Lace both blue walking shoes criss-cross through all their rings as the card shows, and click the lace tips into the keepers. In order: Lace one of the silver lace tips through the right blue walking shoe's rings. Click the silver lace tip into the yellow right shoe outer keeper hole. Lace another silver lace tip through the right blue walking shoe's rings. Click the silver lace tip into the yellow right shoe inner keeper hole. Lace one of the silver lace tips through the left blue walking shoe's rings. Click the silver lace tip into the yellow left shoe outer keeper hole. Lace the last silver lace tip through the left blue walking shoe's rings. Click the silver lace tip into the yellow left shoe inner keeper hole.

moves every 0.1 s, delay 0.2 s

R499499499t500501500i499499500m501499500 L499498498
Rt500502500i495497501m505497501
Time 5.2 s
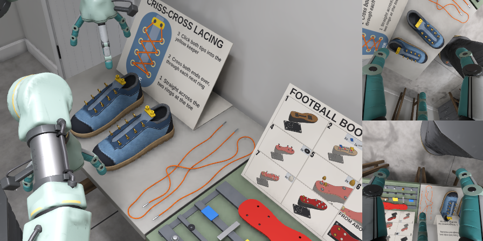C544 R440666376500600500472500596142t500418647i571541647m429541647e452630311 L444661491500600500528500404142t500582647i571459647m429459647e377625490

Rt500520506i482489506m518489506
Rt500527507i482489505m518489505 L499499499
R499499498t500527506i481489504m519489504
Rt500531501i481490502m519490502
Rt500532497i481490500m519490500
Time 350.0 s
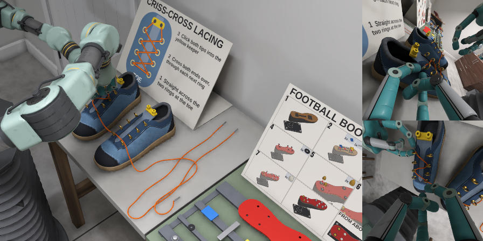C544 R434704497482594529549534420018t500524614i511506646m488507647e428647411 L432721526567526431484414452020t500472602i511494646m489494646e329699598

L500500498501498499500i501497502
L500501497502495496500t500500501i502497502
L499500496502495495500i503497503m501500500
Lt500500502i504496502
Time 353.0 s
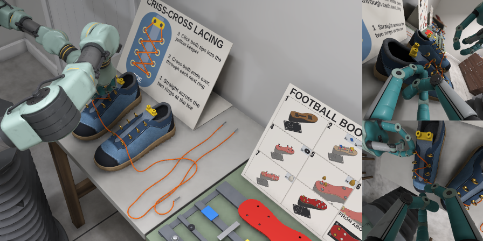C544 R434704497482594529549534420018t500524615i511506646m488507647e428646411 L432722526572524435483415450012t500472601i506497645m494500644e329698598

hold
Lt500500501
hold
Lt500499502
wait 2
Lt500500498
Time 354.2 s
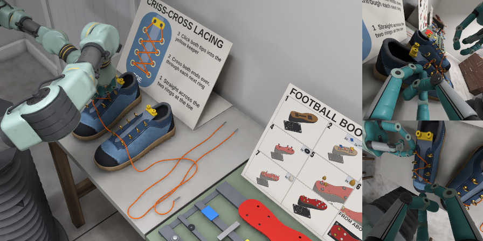C544 R434704497482594529549534420018t500524614i511506646m488507647e428646411 L432722526572524435483415450015t500472600i509495646m492496646e329698598

Lt500499501m494496501
Lt500499502m493495502
hold
Lm495496503
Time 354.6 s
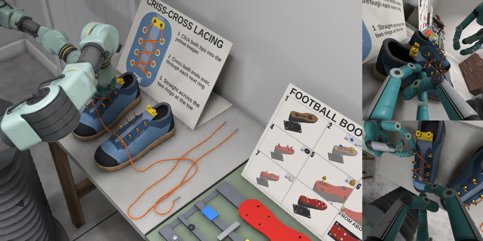C544 R434704497482594529549534420018t500524614i511506646m488507647e428647411 L432721526572524435482415450018t500472601i510495647m490495646e329698598

Lt500501498m497497503
Lm499499503
Lm501500502
Lm502501501
Lm502501500
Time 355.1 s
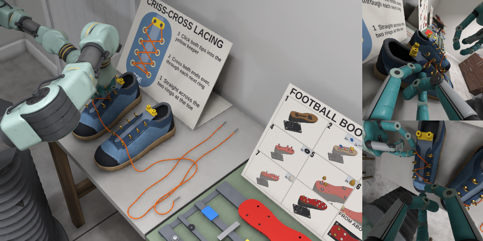C544 R434704497482594529550534420018t500524615i511506646m488507647e428647411 L432721526572524435483415450019t500472601i510495647m489493647e328697598

Lm501501499
Lt500499501i498501500m498500498
Lt500499502m502502498
Lm501501499
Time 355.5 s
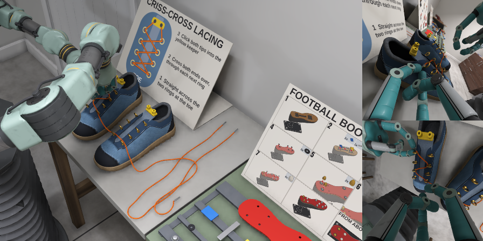C544 R434704497482594529549534420018t500524614i511506646m488507647e428647411 L432722526572524435483415450017t500472600i510495647m491494648e329698598

Lm501500500
Lt500501498m500500501
hold
hold
hold
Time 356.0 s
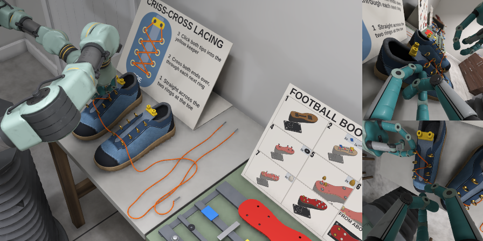C544 R434704497482594529549534420018t500524614i511506646m488507647e428646411 L432722526572524435482415450016t500472601i508496647m491495646e329698598

hold
Lt500499501
hold
Lt500499502
hold
Lt500500501
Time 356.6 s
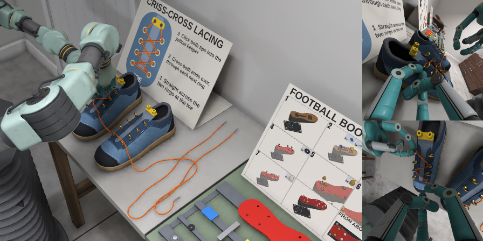C544 R434704497482594529549534420018t500524614i511506646m488507647e428646411 L432722526572524435483415450016t500472601i508496647m492495647e329698598

Lt500501498
hold
L500499498
L500500498
L501500498
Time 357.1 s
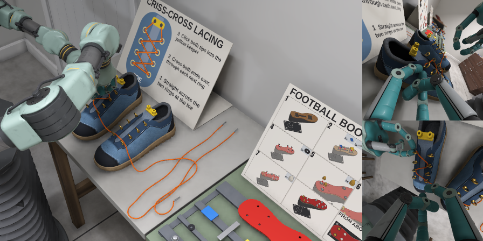C544 R434704497482594529549534420018t500524615i511506646m488507647e428646411 L432722526572524435483415450015t500472600i508496647m492495647e329698598

L501500498t500500501
Lm499498500
Lt500499502m499497501
Li501499500m498495501
Li501498501m497495502
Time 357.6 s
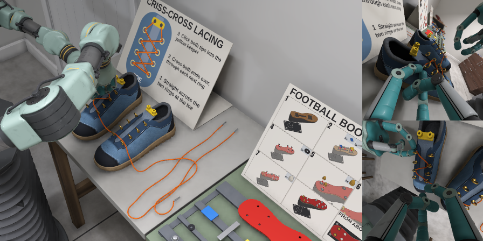C544 R434704497482594529550534420018t500524614i511506646m488507647e428646411 L433722526572524435482415450014t500472601i508496646m492496646e329698598

Lt500500498i502497501m497494502
Li500498501m498495503
Lt500501498i499499501m499497503
Li498500501m502500502
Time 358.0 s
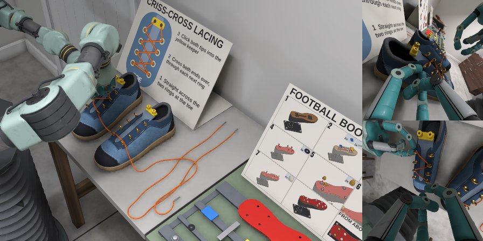C544 R434704497482594529550534420018t500524614i511506646m488507647e428647411 L433722526572524435482415450016t500471601i508495646m492494646e329698598

Li497502500m501502501
L500499497t500500501i497503499m501504501
Lm500505500
Lt500499502i500501499m498505498
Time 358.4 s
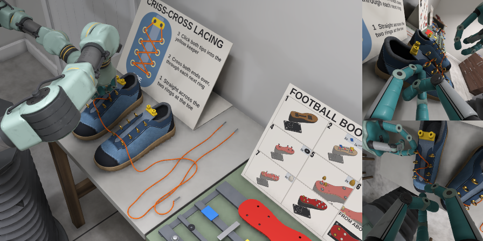C544 R434704497482594529549534420018t500524614i511506646m488507647e428647411 L433722526572524435483415450014t500472600i507495648m494494648e329698598

Li501499500m495502499
Li501499500m499498499
Lt500501498m500496500
Lt500501498
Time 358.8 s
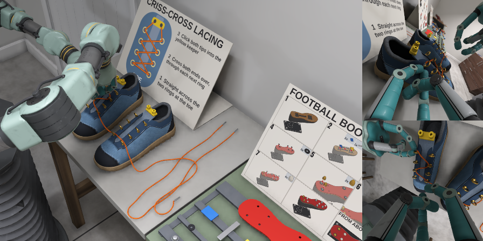C544 R435704497482594529549534420018t500524614i511506646m488507647e428647411 L433722526572524435483415450014t500471602i506497647m492500646e329698598

Lm501498500
hold
hold
Lt500500501
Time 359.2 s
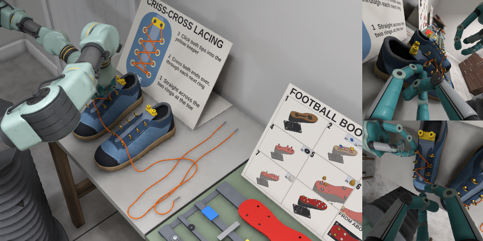C544 R434704497482594529549534420018t500524614i511506646m488507647e428646411 L433722526572524435482415450014t500472600i507496647m492496647e329698598

hold
Lt500499502
hold
L500499498
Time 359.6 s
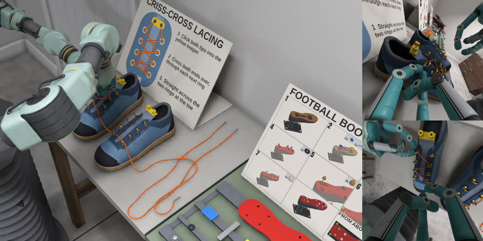C544 R434704497482594529549534420018t500524614i511506646m488507647e428646411 L433722526572524435483415450014t500472601i507496647m492496647e329698598

Lt500501498
hold
Lm501500500
Li499500499
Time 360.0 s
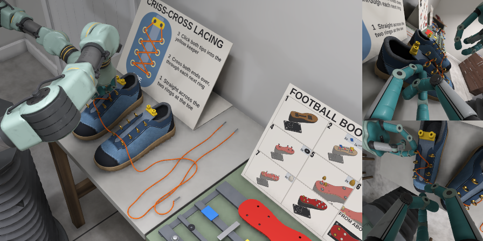C544 R434704497482594529549534420018t500524615i511506646m488507647e428646411 L433722526572524435483415450014t500472601i507496647m492496647e329698598

Lm502500500
Lt500499501m502499500
Lm502499500
Lt500499502m502498500
Li495503496m508502494
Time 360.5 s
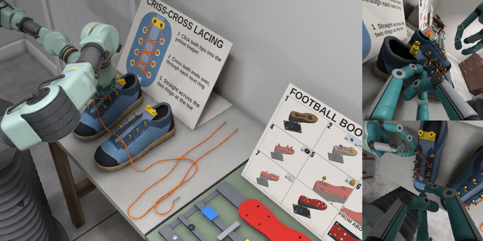C544 R434704497482594529549534420018t500524614i511506646m488507647e428647411 L433722526572524435483415450013t500472600i507496646m493496647e329698598

Lm508503494
Lt500501498m507503494
Lm504502497
Lm503501498
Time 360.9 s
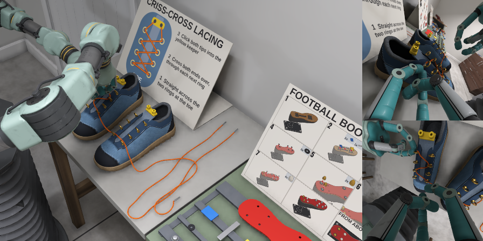C544 R434704497482594529549534420018t500524614i511506646m488507647e428647411 L433722526572524435483415450012t500471603i507498645m495498645e330698598

Li495500498m503500499
Lm503500499
Lt500500501
hold
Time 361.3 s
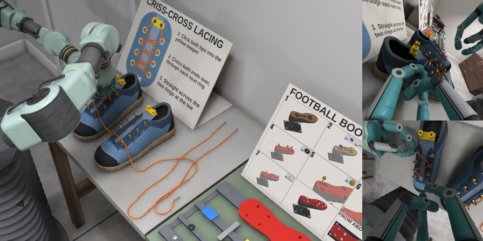C544 R434704497482594529549534420018t500524614i511506646m488507647e428646411 L433722526572524435482415450011t500472600i507499645m494499644e330698598

Lt500499501
Lt500499501
hold
Lt500501498
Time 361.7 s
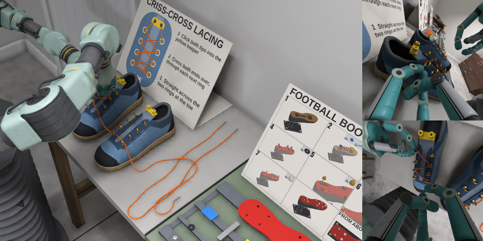C544 R434704497482594529549534420018t500524614i511506646m488507647e428646411 L433722526572524435483415450011t500472601i507498645m494498644e330698598

Lt500501498
R499499499
R499500501500497499500 L498497499
R499502504499493498500 L497497500
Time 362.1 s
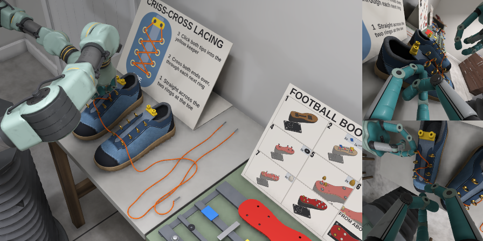C544 R434704497482594529549534420018t500524615i511506646m488507647e428646411 L433722526572524435483415450011t500472600i507498645m494498644e330698598

R500504509498488497500 L496496500496498501500t500500501
R501506513497483496500 L496497500491497502500
R501507515497480496500 L497498499486495503500t500499502i493501497m505501497
R501508516496479495500 L498499498483494504500i490501495m508501496
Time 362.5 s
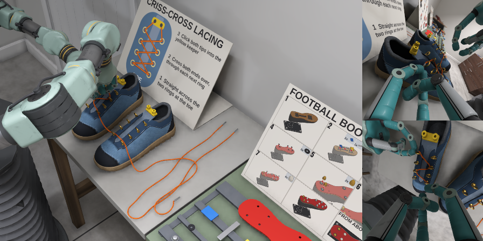C544 R435706499481595526557532424018t500524614i511506646m488507647e428647414 L432722526572523435483414451011t500472601i506498645m494498644e329698598

R501508516496479495500 L498499497480493504500i487502493m511501494
R501507516497479495500 L498499496480493504500t500501498i485502491m514502492
R500507516497478495500 L498499497482493504500i482503490m517502491
R500507516497478495500 L499498498485494503500i482502489m518501490
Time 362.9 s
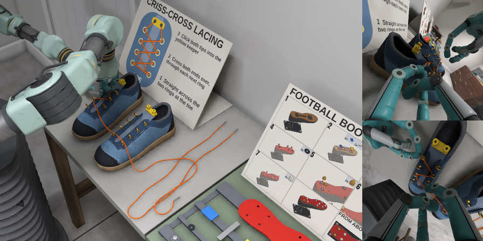C544 R435709504481597517575526439018t500524614i511506646m488507647e427648425 L432722526576514436490406468011t500471602i505498644m494498644e326703597

R500508515497480495500 L500498498490496502500
R500509514497483496500
R498510510498488497500
R497511507
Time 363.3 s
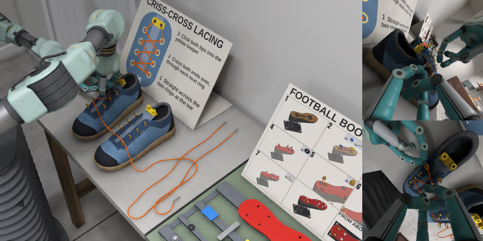C544 R436711509483598510588520456018t500524614i511506646m488507647e423650436 L432722526579507439495402483010t500473600i505498645m494498644e324710595

R496512503
R495512502
R495510501
R496507501
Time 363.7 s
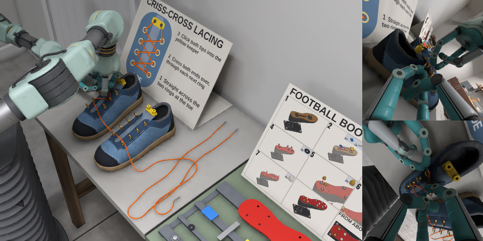C544 R435716512484599506592517465018t500524614i511506646m488507647e422652441 L432722526580506440496401484010t500473600i505498645m494498644e324711595

R497504500
hold
hold
R499499499
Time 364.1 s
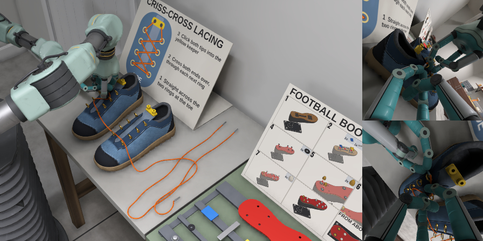C544 R434718513484599506592517465018t500524615i511506646m488507647e422654442 L432722526580506440496401484010t500473600i505498645m494498644e324711595

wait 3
Ri497498500m504498500
hold
Rm503498500
hold
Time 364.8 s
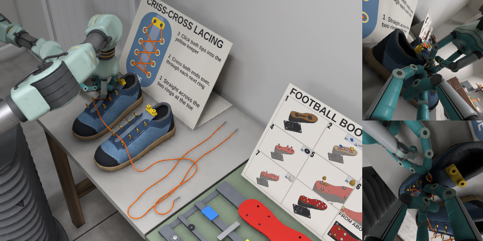C544 R434719513484599506592517465016t500524615i510506647m489506647e422654442 L432722526580506440496401484010t500473600i505498645m494498644e324711595

hold
hold
hold
Rt500500497
hold
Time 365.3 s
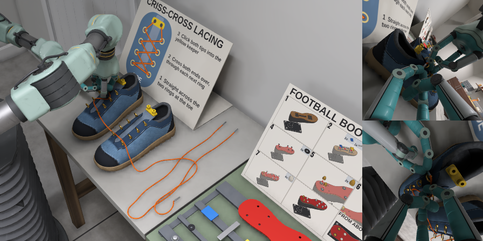C544 R434719513484599506592517465013t500524615i508505646m491505647e422654442 L432722526580506440496401484010t500473600i505498645m494498644e324711595

hold
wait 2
Rt500500501
hold
Rt500500502 Lt500500499i508495502m492495502
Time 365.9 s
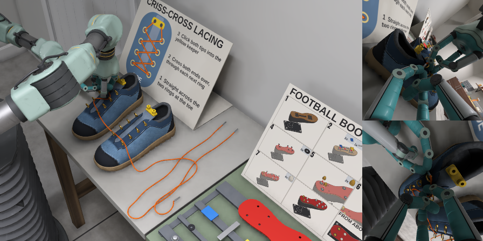C544 R434719513484599506592517465013t500524612i508505646m491505647e422654442 L432722526580506440496401484010t500473600i505498645m494498644e324711595

Rt500500501 Li510494502m490494502
Rt500500498 Lt500500501i510495502
Li505498502m495498502
Lt500499502i499501501m501501501
